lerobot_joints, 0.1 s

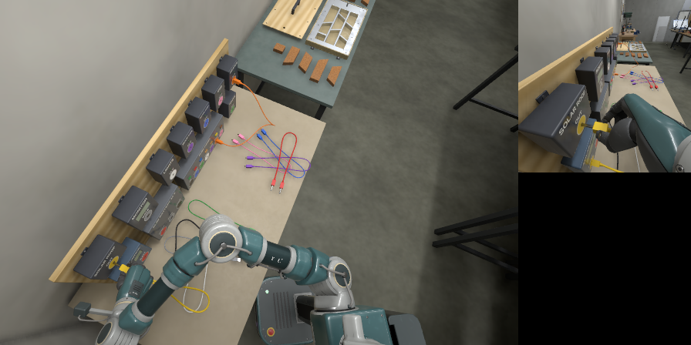R joints 115 22 -123 75 -101 107 -1, 652 -239 339, 51 -34 -79, -55 -83 0, 2, tips 15 35 124, 15 60 126, 7 45 63, -11 42 56, -22 42 51. Torso joints 781. Base. Camera 331 -169 1211, -11 -39 -91, -99 9 9
{"j1.pos": 115.2, "j2.pos": 21.8, "j3.pos": -123.5, "j4.pos": 75.5, "j5.pos": -100.8, "j6.pos": 106.8, "j7.pos": -1.1, "grip.pos": 2, "thumb_x.pos": 15.4, "thumb_y.pos": 35.3, "thumb_z.pos": 124.0, "index_x.pos": 15.5, "index_y.pos": 60.2, "index_z.pos": 125.8, "middle_x.pos": 6.9, "middle_y.pos": 44.8, "middle_z.pos": 62.8, "ring_x.pos": -10.5, "ring_y.pos": 42.2, "ring_z.pos": 55.9, "little_x.pos": -22.0, "little_y.pos": 41.6, "little_z.pos": 51.1, "t1.pos": 781.1, "forward.pos": 0.0, "left.pos": 0.0, "turn_left.pos": 0.0}

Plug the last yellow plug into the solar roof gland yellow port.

{"j1.pos": 114.8, "j2.pos": 21.6, "j3.pos": -123.7, "j4.pos": 73.8, "j5.pos": -101.3, "j6.pos": 106.2, "j7.pos": -2.3, "grip.pos": 0, "thumb_x.pos": 20.8, "thumb_y.pos": 75.5, "thumb_z.pos": 101.6, "index_x.pos": 24.9, "index_y.pos": 17.9, "index_z.pos": 99.9, "middle_x.pos": 6.8, "middle_y.pos": 44.3, "middle_z.pos": 63.0, "ring_x.pos": -10.7, "ring_y.pos": 42.5, "ring_z.pos": 55.6, "little_x.pos": -21.4, "little_y.pos": 41.0, "little_z.pos": 51.3, "t1.pos": 781.1, "forward.pos": 0.1, "left.pos": 0.1, "turn_left.pos": 0.0}
